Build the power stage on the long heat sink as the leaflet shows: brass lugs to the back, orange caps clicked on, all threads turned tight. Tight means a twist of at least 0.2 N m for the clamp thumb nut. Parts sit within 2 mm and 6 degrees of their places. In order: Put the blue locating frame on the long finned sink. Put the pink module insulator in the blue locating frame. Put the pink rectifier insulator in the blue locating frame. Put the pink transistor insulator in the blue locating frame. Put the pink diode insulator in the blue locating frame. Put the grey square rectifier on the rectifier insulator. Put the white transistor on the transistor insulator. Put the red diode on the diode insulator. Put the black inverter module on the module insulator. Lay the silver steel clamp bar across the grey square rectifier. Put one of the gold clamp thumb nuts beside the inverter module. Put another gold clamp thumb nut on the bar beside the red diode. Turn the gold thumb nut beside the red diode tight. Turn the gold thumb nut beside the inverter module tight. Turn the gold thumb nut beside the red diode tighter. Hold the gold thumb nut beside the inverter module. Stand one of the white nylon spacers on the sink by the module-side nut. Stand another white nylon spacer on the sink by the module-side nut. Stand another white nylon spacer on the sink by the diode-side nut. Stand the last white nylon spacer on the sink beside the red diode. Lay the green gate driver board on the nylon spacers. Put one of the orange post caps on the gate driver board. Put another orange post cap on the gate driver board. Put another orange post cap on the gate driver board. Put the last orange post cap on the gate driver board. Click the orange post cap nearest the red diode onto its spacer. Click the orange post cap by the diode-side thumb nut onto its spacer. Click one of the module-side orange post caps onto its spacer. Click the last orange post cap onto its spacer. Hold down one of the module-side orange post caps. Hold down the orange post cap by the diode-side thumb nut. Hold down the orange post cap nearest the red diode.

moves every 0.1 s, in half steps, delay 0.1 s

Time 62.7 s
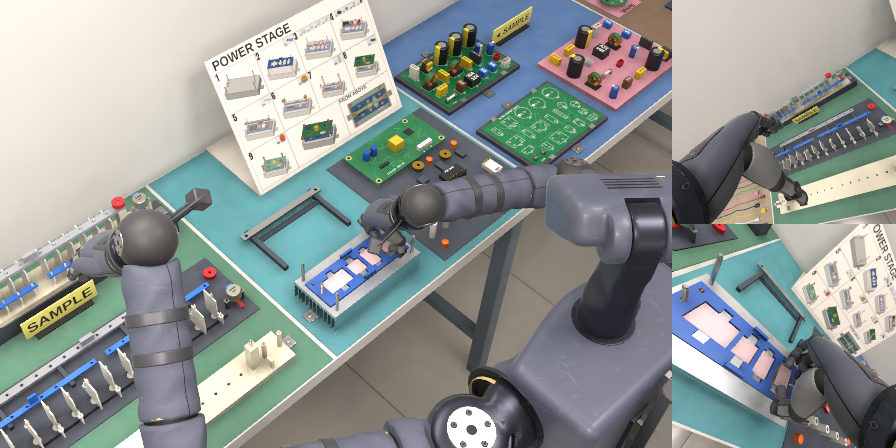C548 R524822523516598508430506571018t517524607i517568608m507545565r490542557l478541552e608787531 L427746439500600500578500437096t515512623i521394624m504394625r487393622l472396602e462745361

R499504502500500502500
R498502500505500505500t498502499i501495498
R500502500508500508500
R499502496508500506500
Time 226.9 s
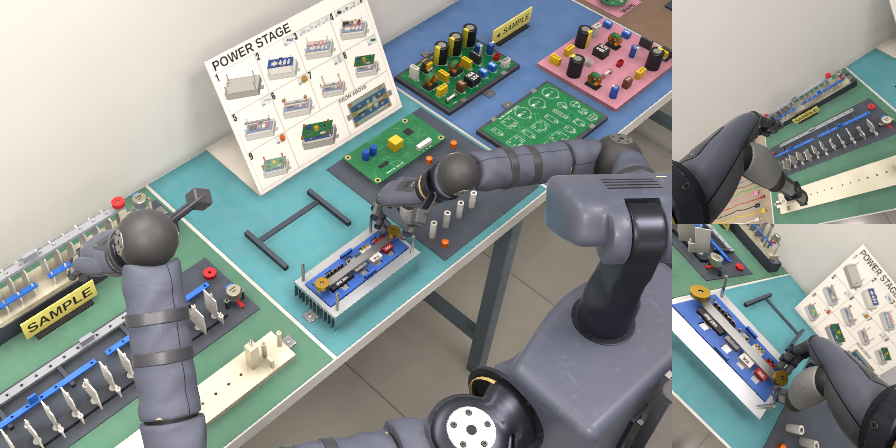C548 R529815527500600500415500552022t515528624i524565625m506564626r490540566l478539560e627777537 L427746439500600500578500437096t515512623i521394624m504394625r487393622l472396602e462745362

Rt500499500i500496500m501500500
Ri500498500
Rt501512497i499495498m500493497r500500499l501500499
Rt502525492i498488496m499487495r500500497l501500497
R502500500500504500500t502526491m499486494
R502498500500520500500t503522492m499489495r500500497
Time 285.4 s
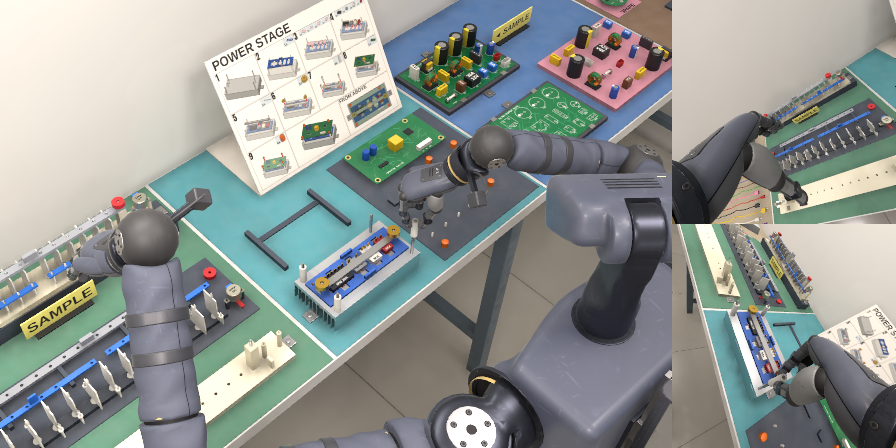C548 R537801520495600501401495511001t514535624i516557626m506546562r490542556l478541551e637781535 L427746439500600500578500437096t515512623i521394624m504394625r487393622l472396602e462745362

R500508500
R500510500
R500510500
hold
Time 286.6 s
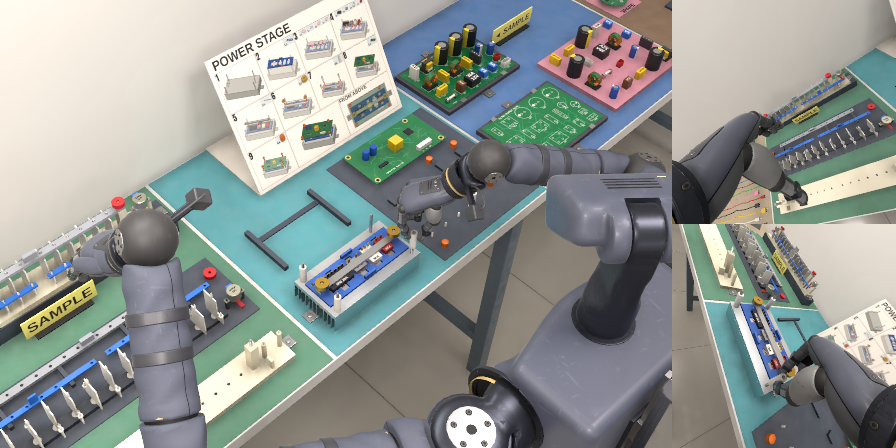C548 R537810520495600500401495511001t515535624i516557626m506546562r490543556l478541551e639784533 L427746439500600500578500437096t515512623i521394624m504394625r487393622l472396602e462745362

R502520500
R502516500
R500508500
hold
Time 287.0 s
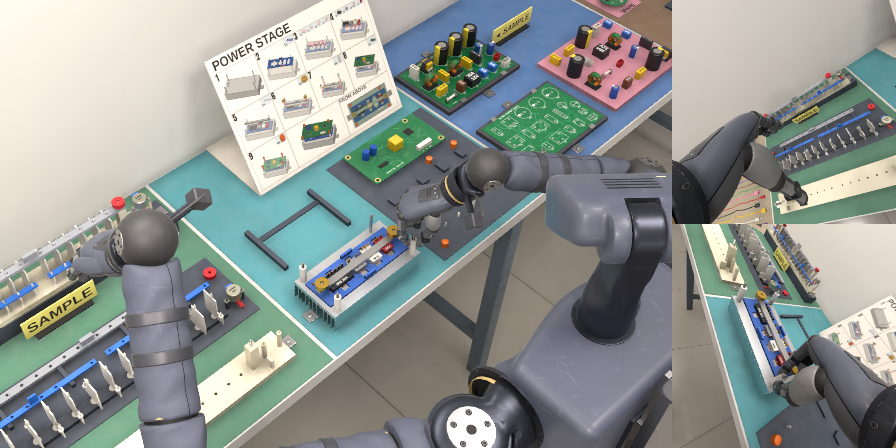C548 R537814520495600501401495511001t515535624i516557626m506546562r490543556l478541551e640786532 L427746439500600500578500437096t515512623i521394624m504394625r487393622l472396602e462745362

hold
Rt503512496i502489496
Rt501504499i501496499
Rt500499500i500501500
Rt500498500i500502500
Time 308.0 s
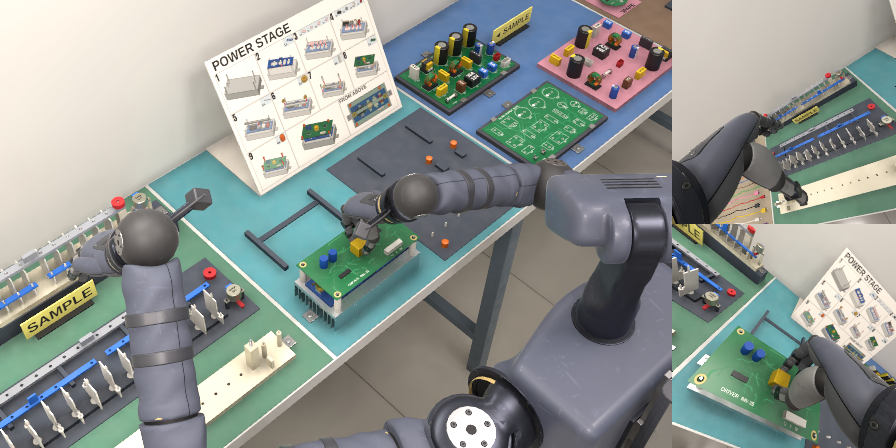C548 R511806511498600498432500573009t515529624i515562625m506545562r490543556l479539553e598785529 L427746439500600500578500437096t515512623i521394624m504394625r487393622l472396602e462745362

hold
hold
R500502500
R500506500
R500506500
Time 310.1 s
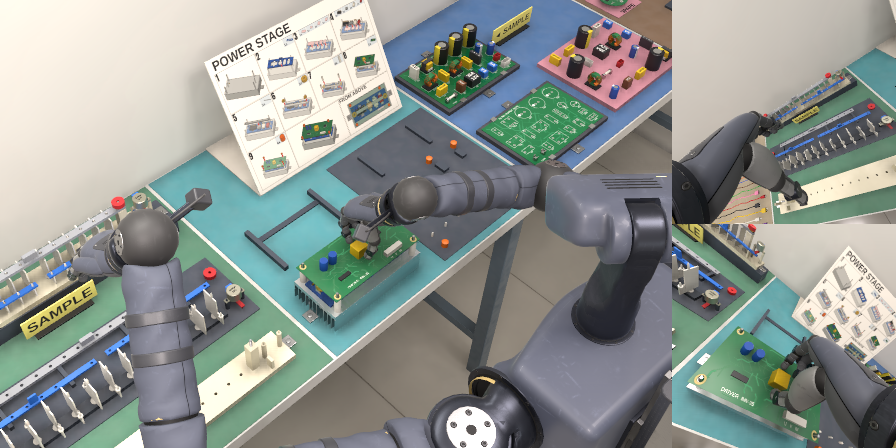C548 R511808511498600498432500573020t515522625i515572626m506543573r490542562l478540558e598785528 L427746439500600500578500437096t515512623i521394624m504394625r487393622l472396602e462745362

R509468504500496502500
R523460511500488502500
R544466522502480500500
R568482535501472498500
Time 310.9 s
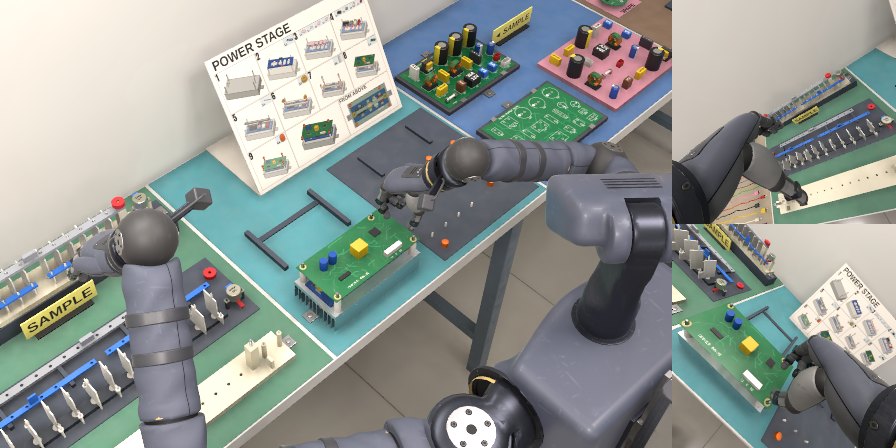C548 R534800523499600499413499548021t515522625i515572626m506543574r490540566l478539559e628780536 L427746440500600500578500437096t515512623i521394624m504394625r487393622l472396602e462745362

R585520543502470500500
R577538539502470500500
R563558532500470498500
R547570526500470498500
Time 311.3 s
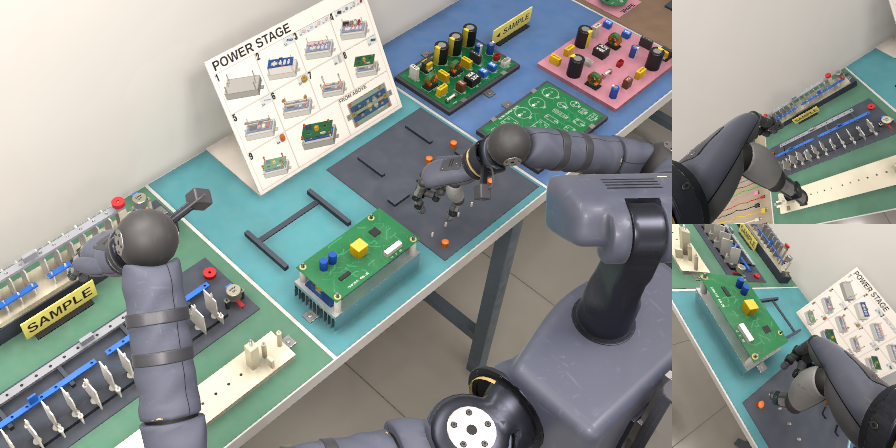C548 R551807531499600500404499528021t515522625i515572626m506543574r490540566l478539559e652777532 L427746439500600500578500437096t515512623i521394624m504394625r487393622l472396602e462745362

R528572516502472500500
R514564509502478500500
R507552502500486500500
R502538501500494500500
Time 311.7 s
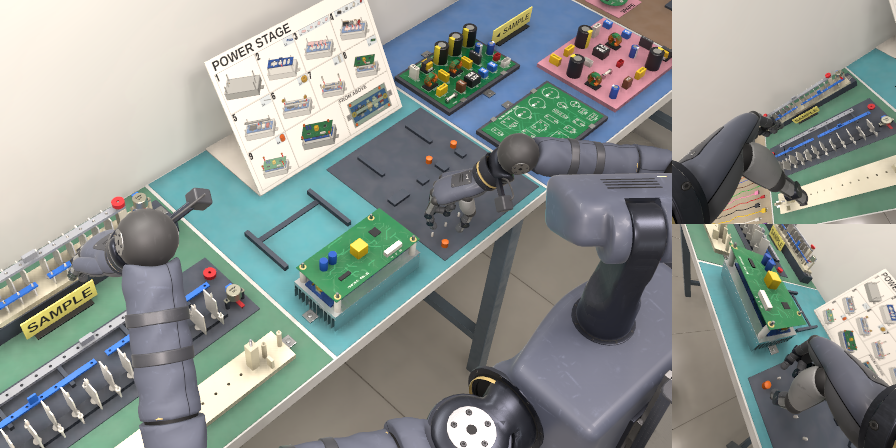C548 R555820533500600500401500513021t515522625i515572626m506543574r490540566l478539559e658778529 L427746439500600500578500437096t515512623i521394624m504394625r487393622l472396602e462745362

R502522500
R500508500
hold
hold
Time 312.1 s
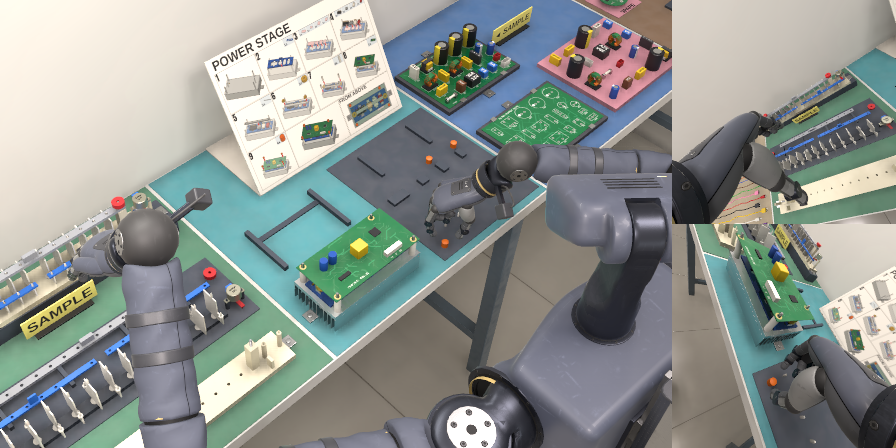C548 R555824533499600500401499511021t515522625i515572626m506543574r490540566l478539559e659780529 L427746439500600500578500437096t515512623i521394624m504394625r487393622l472396602e462745362

R500510500t501505500i500495500
R500522500t501506499i500494499l501500500
R500526500500500498500t502517496i502484496m500500498r500500498l501500499
R500520500t500504499i500496499m500500501r500501500l501500500
R500514500t501510497i501490497m500500498r500500498l500500499
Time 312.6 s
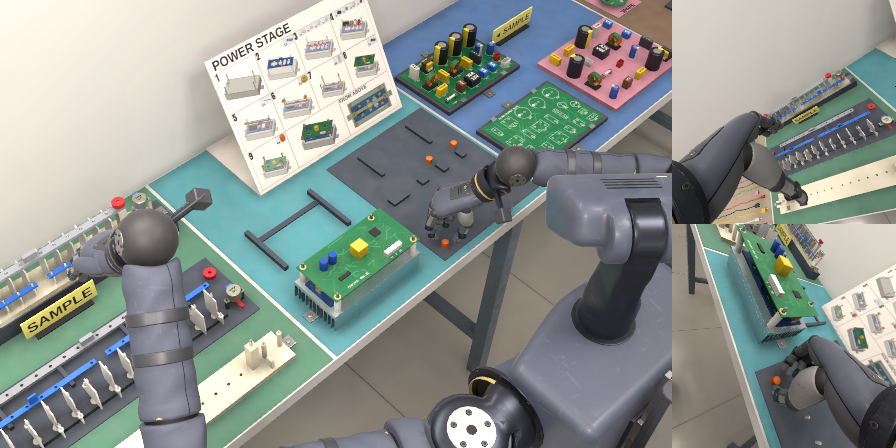C548 R555828533500600500401500511004t516533623i517561624m506543573r490540565l479539559e659781528 L427746439500600500578500437096t515512623i521394624m504394625r487393622l472396602e462745362

R500510500t499497501i499503501m500500501r500500501l500500501
R500506500t499494502i499506502
Rt499491503i498509503
Rt499494501i499505501
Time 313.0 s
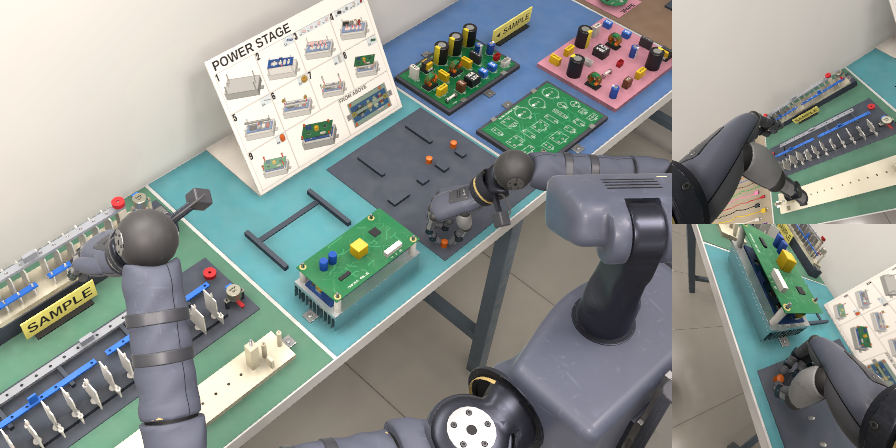C548 R555830533500600500401500511008t515530624i516564625m506543574r490540566l479539559e659782528 L427746439500600500578500437096t515512623i521394624m504394625r487393622l472396602e462745362

Rt500498500
Rt500507500i500494500
Rt500507500i500495500
Ri500494500
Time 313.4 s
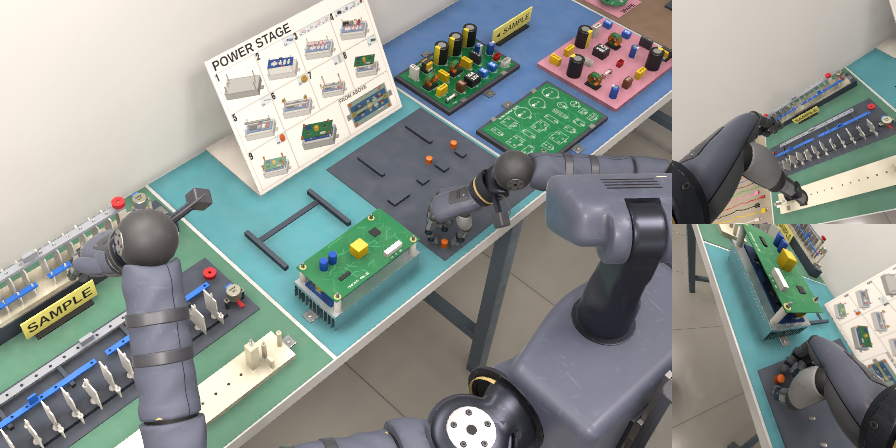C548 R555830533500600500401500511007t515531625i515563626m506543574r490540566l479539559e659782528 L427746439500600500578500437096t515512623i521394624m504394625r487393622l472396602e462745362

Rt500505500i501494500
Rt500504500i501494500
Rt500501500i500497500
Rt501505498i501494498m500500499r500500499
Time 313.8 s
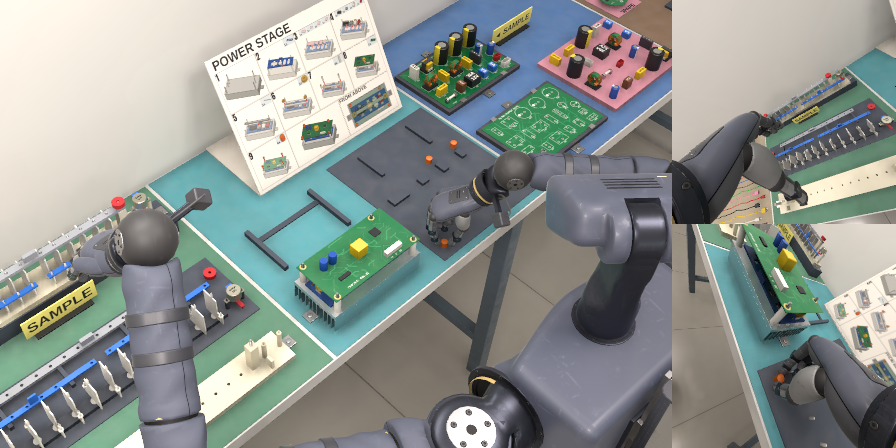C548 R555830533500600500401500511003t515533625i516560626m506543574r490540566l479539559e659782528 L427746439500600500578500437096t515512623i521394624m504394625r487393622l472396602e462745362

Rt501511496i502489496m500500497r500500497l500500497
R500498500500498500500t502515494i503486494l501500497
R500486498500492500500i502487495m500500497r500500497
R500470498500484500500t502515495i502486495m500500497r500500497l501501498
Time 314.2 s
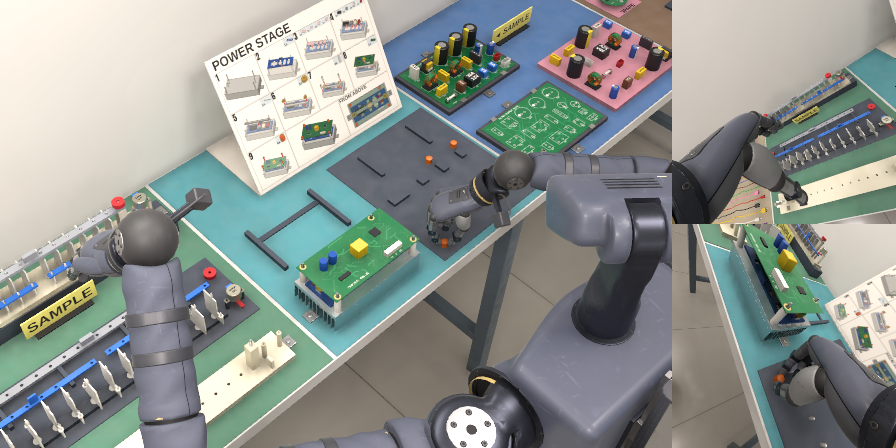C548 R555829533500600500400500509001t515535624i517558625m506544571r490540563l479539557e658781528 L427746439500600500578500437096t515512623i521394624m504394625r487393622l472396602e462745362

R498450499500474500500m500500497l500500498
R494432499500468500500t501512497i501488496m500500497r500500497l500500498
R484414494498464500500t501507498i501492497m500500497r500500497l500500498
R470404487498464500500t501506499i500493498m500500497l500501498
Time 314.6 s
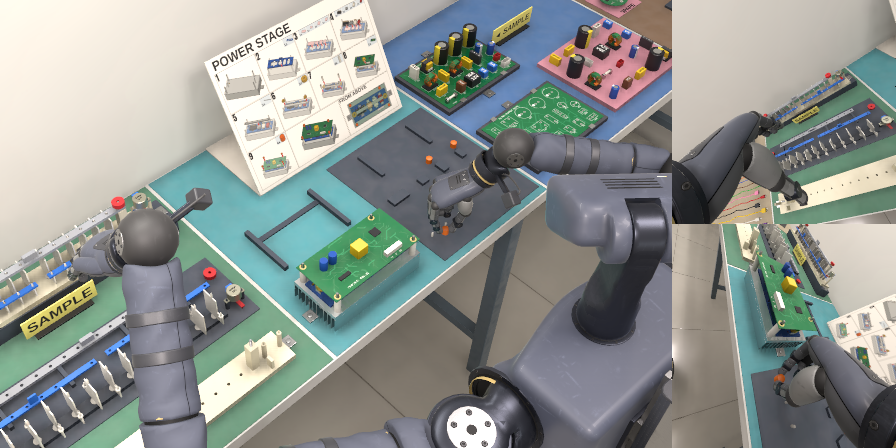C548 R553815533500600500401500487001t515535624i516558625m506544567r490540560l479540554e655778531 L427746439500600500578500437096t515512623i521394624m504394625r487393622l472396602e462745362

R451412477500464500500m500500497r500501498e425484528
R433426469500464500500t502507498m500501498l500501499
R417450462500464500500i501494498r500502500
R406474459500464500500
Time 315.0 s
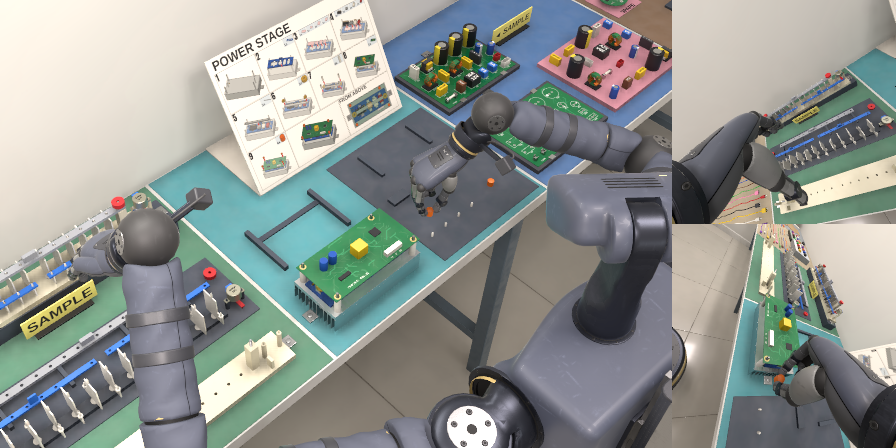C548 R540799527500600500408500461002t515534624i516558626m506545565r490541558l478541553e636776536 L427746439500600500578500437096t515512623i521394624m504394625r487393622l472396602e462745361

R401490456500464500500t501508498i501493498
R400498454500466500500t501510497i501491497r499501499
R400500454500466500500t501511497i502490497m500500499r499501498l500500499
R400500454500464500500t501512497i502488496
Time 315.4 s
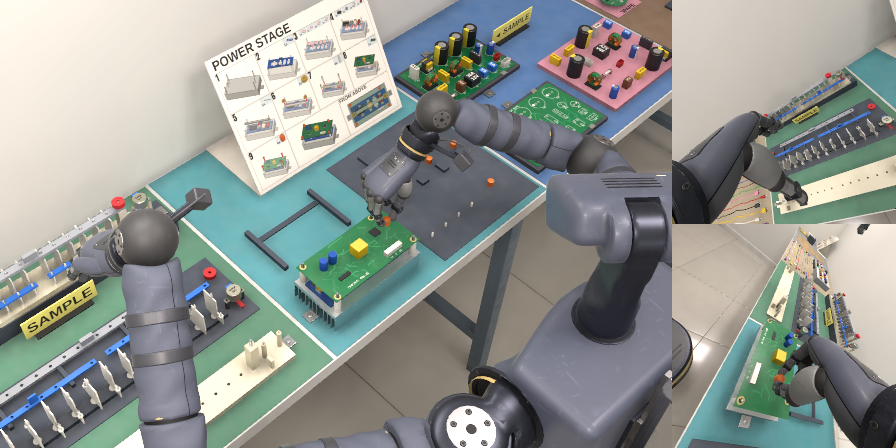C548 R519798517501600500421500439002t515535624i516559626m506545564r490543557l478541552e610776535 L427746439500600500578500437096t515512623i521394624m504394625r487393622l472396602e462745361

R400500454500464500500t501513496i502487495l500501499
R401500456500466502500t502514495i502485494m500500499
R405504457500466502500
R414508461500464502500t502515495i502486495
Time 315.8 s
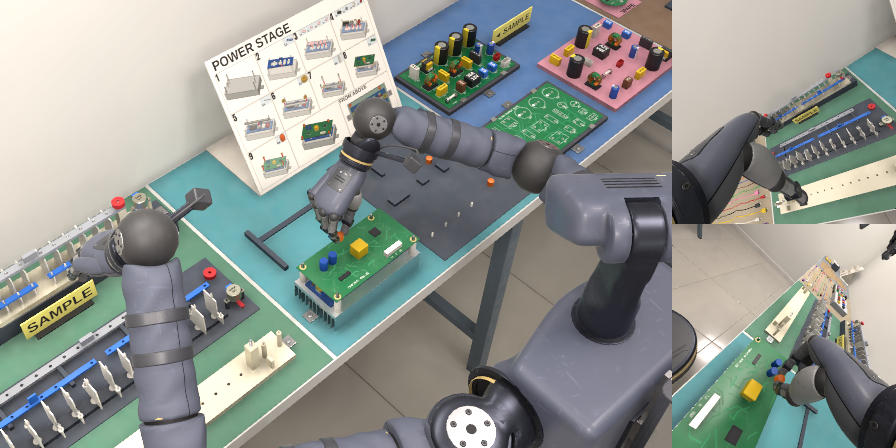C548 R498799508501600499440500420002t515535624i516558625m506545563r490543556l478542551e584773526 L427746439500600500578500437096t515512623i521394624m504394625r487393622l472396602e462745361

R431518469500464502500
R447526478500466502500
R470530487500466500500e444472456
R486524495500466500500e459466465
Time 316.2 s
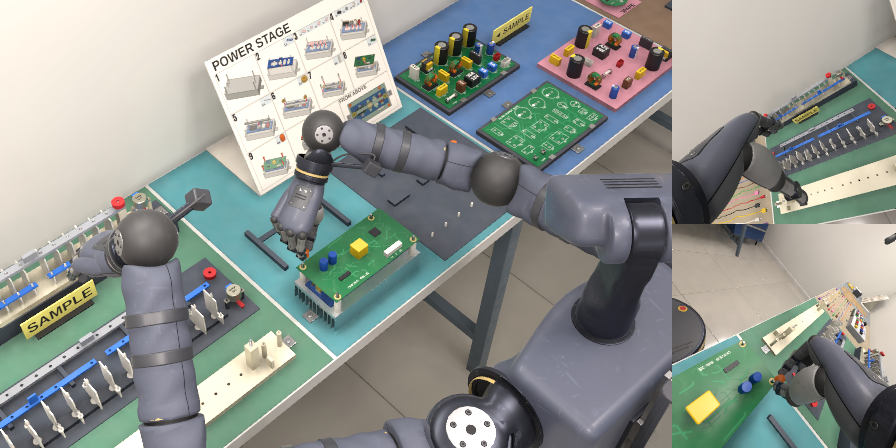C548 R486803502501600499463500407002t515535624i516558625m506545563r490543556l478542551e568767515 L427746439500600500578500437096t515512623i521394624m504394625r487393622l472396602e462745362

R496514501502480501500
Rt502513496i502488496r500500499
Rt502508498i501492498
R502500501500500500500t502507498i501494498r501500500
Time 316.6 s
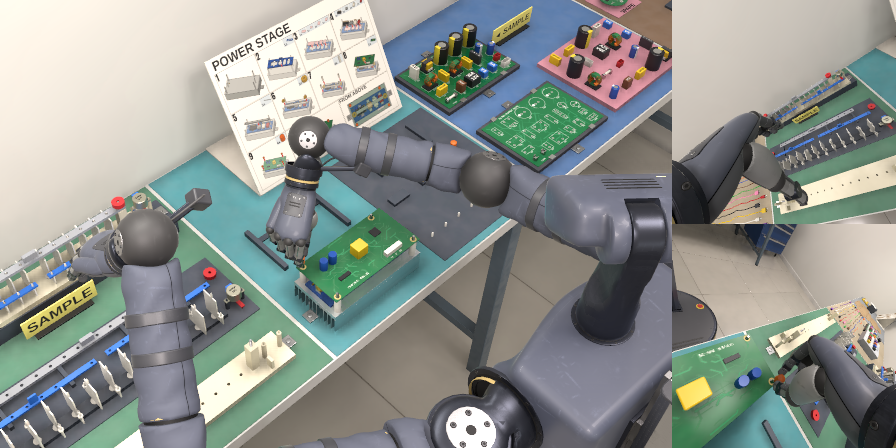C548 R486805502500600500472500404002t515535624i516558626m506545563r490543556l478542551e565765512 L427746439500600500578500437096t515512623i521394624m504394625r487393622l472396602e462745362

Rm500500501r500500501l501499501
R502502501t501507498
R505506503i501493498m500499502
hold
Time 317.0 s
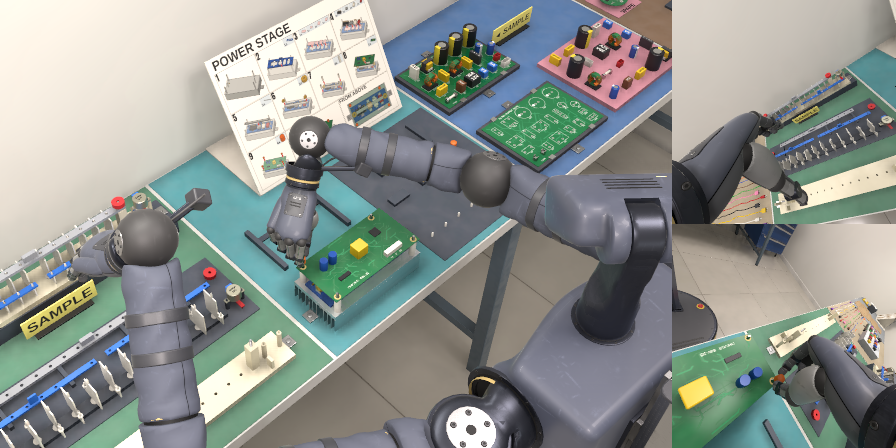C548 R486806502500600500472500404002t516535624i516559626m507545564r490543557l478541552e565765513 L427746439500600500578500437096t515512623i521394624m504394625r487393622l472396602e462745362

hold
R502504500e503494505
R502510500e503496505
R500512500e500496502
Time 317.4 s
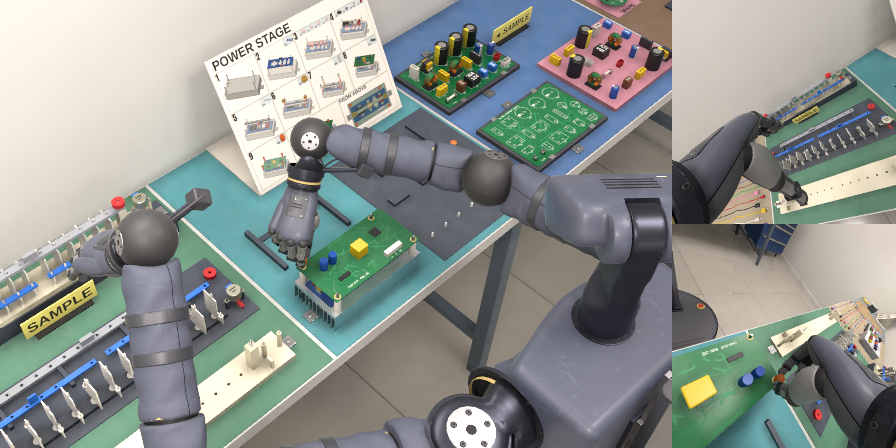C548 R486807502500600500472500404002t516535624i516559626m507544565r490543557l478541552e566765513 L427746439500600500578500437096t515512623i521394624m504394625r487393622l472396602e462745362

R500512500e498500500
Re500498502
hold
hold
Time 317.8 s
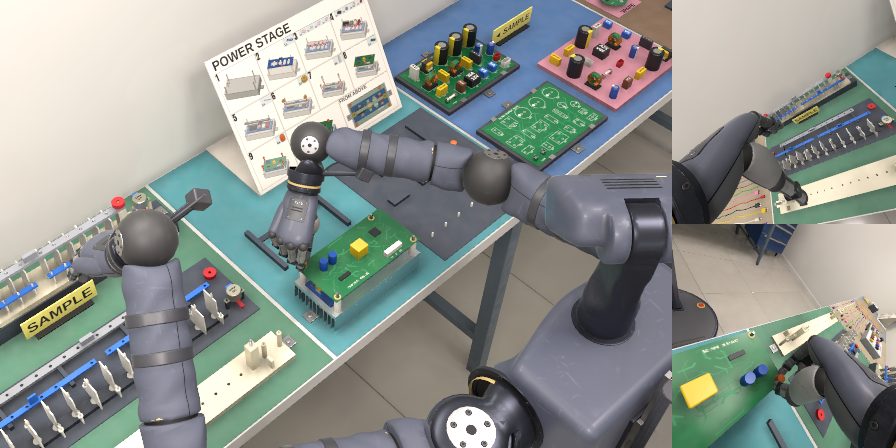C548 R486809502500600500472500404002t515535624i516559626m507544565r490543557l478541552e566765514 L427746439500600500578500437096t515512623i521394624m504394625r487393622l472396602e462745362

hold
Rt500503499i500496499
Rt500499500i500499500
Rt500498500i500501500
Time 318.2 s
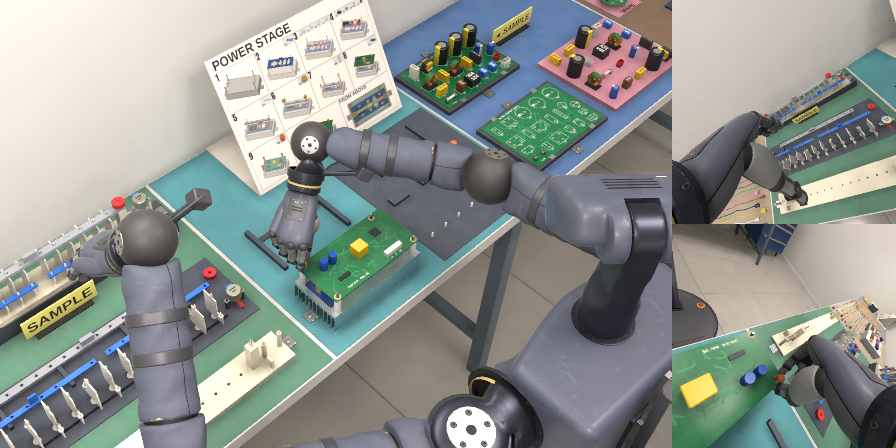C548 R486809502500600500472500404003t515534624i516560626m507544565r490543557l478541552e566764514 L427746439500600500578500437096t515512623i521394624m504394625r487393622l472396602e462745362

Rt500497500i500503500
Rt500497500i499504500
Rt500495500i499507500m500500502r500500502l500500502
R500500500i499505499m500498504r500498504
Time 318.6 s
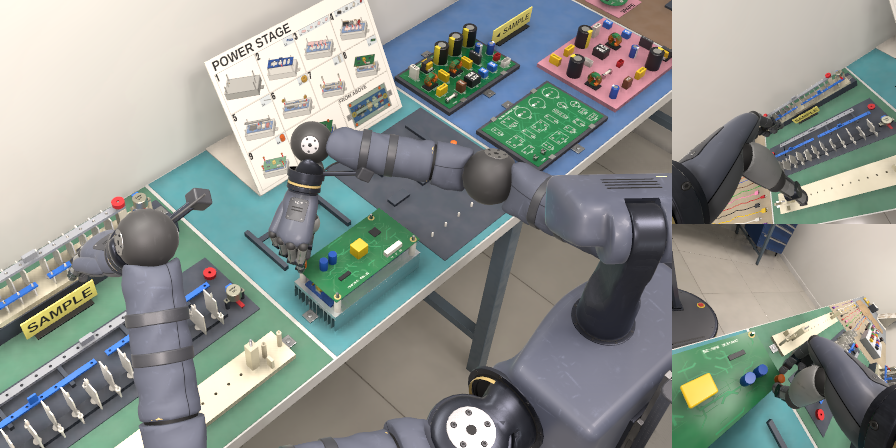C548 R486809502500600500472500404009t515530624i515564626m507544566r490543558l478541552e566764514 L427746439500600500578500437096t515512623i521394624m504394625r487393622l472396602e462745362

Rt500497500m500498504r500500504l501497503
Rm500498504r500498506l501498504
Rm500500502
R500496500m500500502l500500502
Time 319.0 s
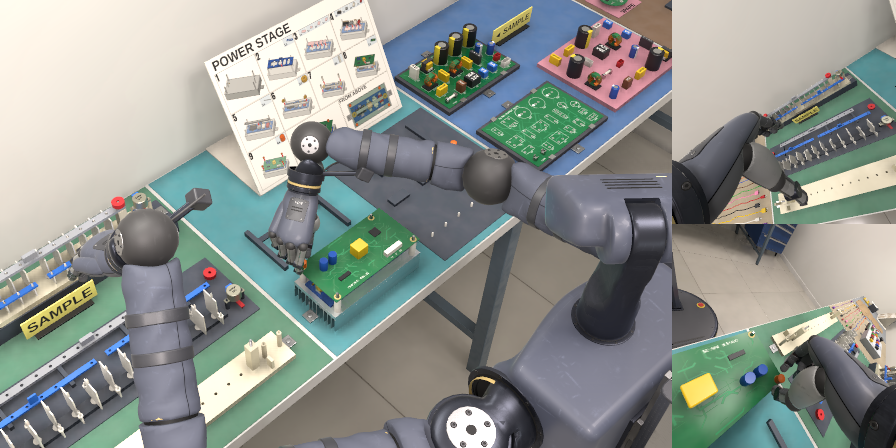C548 R486809502500600500472500404012t515528624i515567625m507542570r490541563l479539556e566764514 L427746439500600500578500437096t515512623i521394624m504394625r487393622l472396602e462745362

R500488500500502500500m500500502r500500502l500500502
R502478501500510500500i500499500m500500502e512488516
R503468503500524500500m500501502e530488530
R512468514500534500500l500500501e545492543
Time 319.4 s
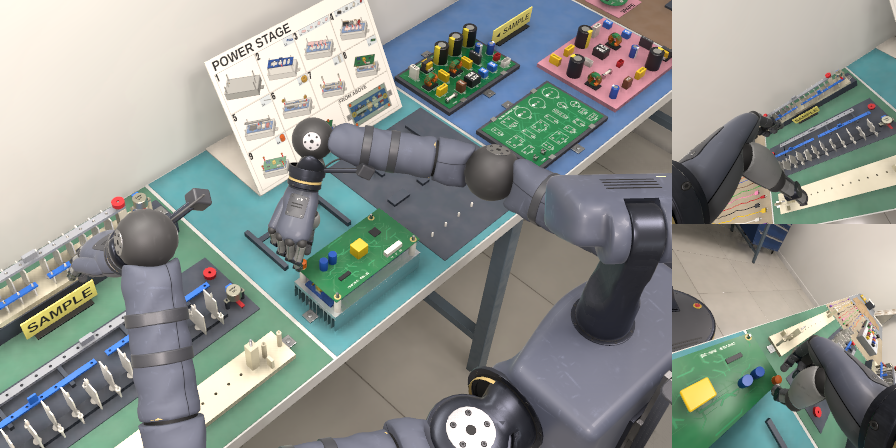C548 R486805503501600500464501407012t515527624i515567625m507542572r490540566l479539559e569763517 L427746439500600500578500437096t515512623i521394624m504394625r487393622l472396602e462745362

R524474529498538500500
R531484544498540500500m499501501
R535492549500540500500
R535498549500538500500
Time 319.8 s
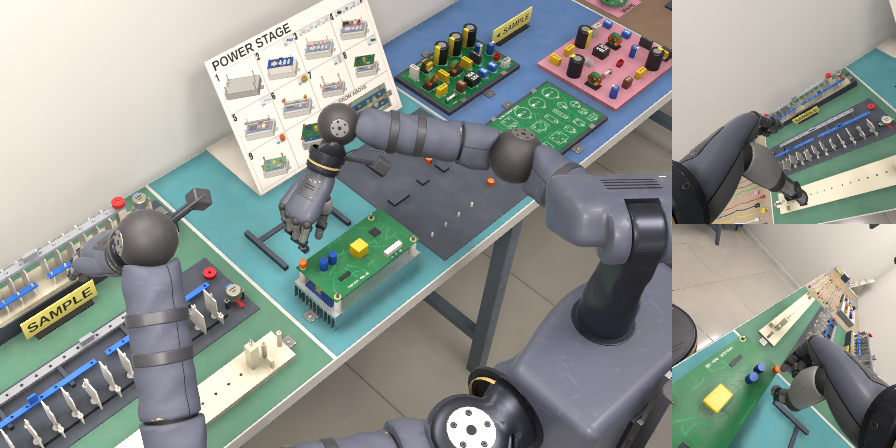C548 R492801511500600500439500421012t515527624i515567625m506543574r490540566l478539559e582763527 L427746439500600500578500437096t515512623i521394624m504394625r487393622l472396602e462745362

R534500547500538500500m500501501
R534500547500538500500
R536500549500538500500e560496529
R536500549500538500500e564492526
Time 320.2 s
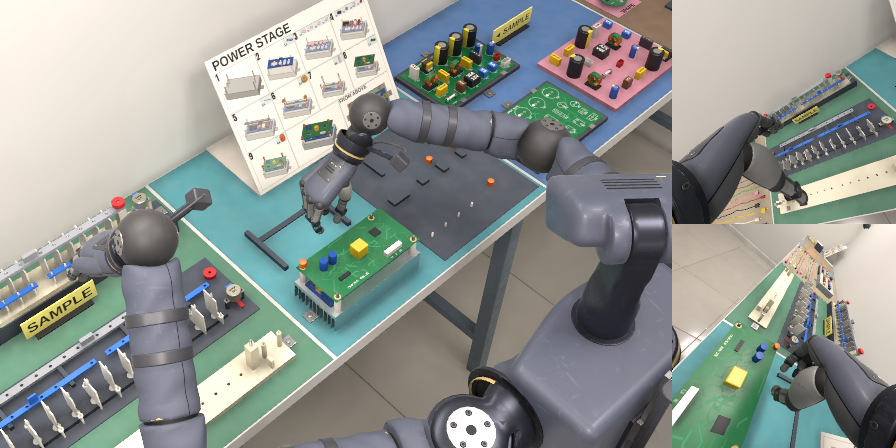C548 R500801521500600500419500441013t515527624i515567625m506543574r490540566l478539559e595763534 L427746439500600500578500437096t515512623i521394624m504394625r487393622l472396602e462745362

R535500549500538500500
R534500547500538500500
R534500547500538500500
R536500549500538500500
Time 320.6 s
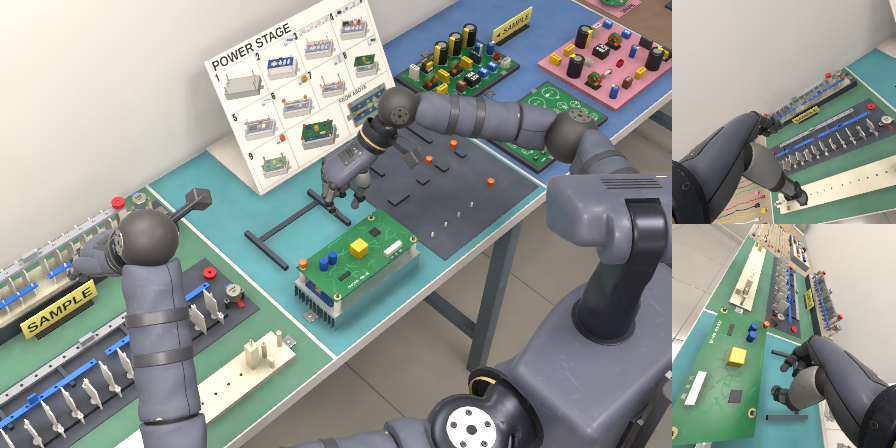C548 R507801531500600500406500466013t515527624i515567625m506544574r490540566l478539559e607762538 L427746439500600500578500437096t515512623i521394624m504394625r487393622l472396602e462745362

R536500549500538500500
R534500547500538500500
R534500547500538500500
R535498549500538500500e543484506
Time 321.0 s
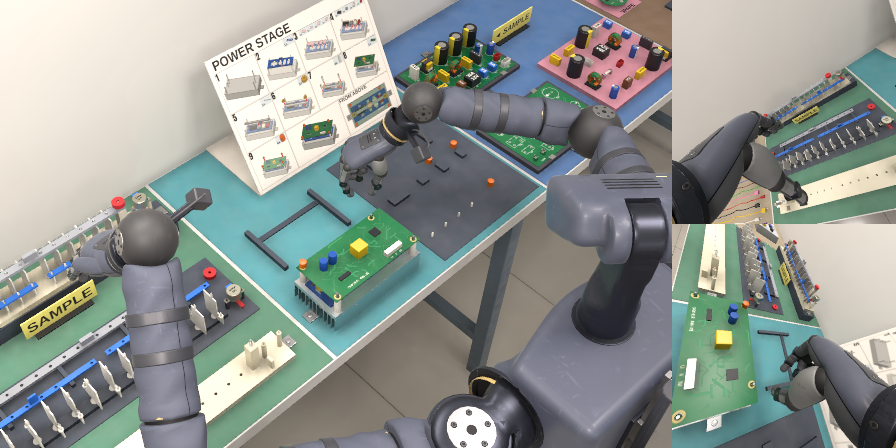C548 R513801540500600500400500491013t515527624i515567625m506544574r490540566l478539559e615762539 L427746439500600500578500437096t515512623i521394624m504394625r487393622l472396602e462745362

R535498549502538500500
R534498547502538500500
R536500547500538500500
R535500549500538500500
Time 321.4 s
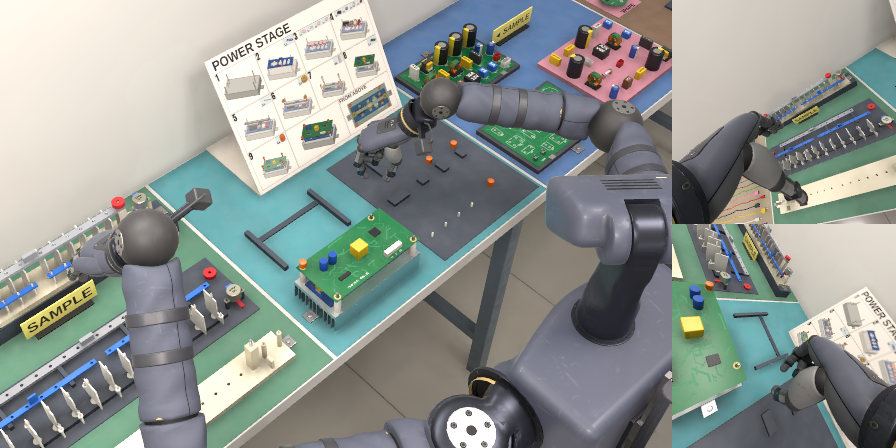C548 R522801552500600500403500522013t515527624i515567625m506544574r490540566l478539559e625759540 L427746439500600500578500437096t515512623i521394624m504394625r487393622l472396602e462745362

R535500549500538498500
R534500547500538498500
R534500547500538500500
R534500547502538500500
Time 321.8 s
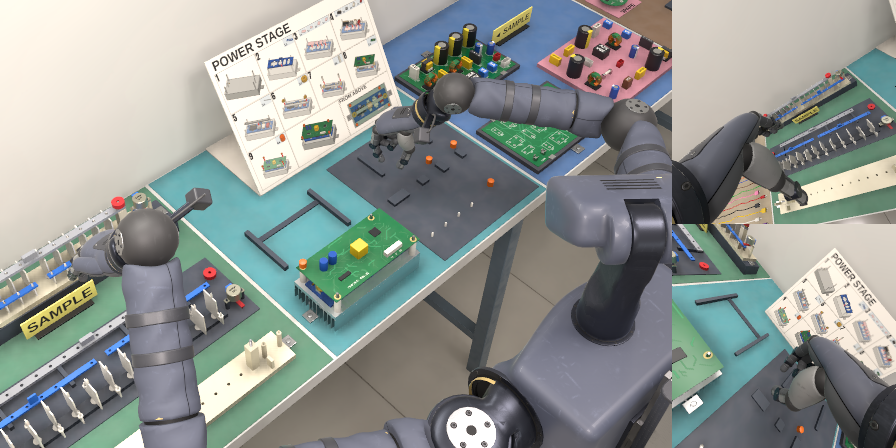C548 R528801561500600499411501546013t515527624i515567625m506544574r490540566l478539559e629759540 L427746439500600500578500437096t515512623i521394624m504394625r487393622l472396602e462745362

R535500549502538500500
R536498549500538500500
R534500547500538500500
R534502547500538500500e510490500
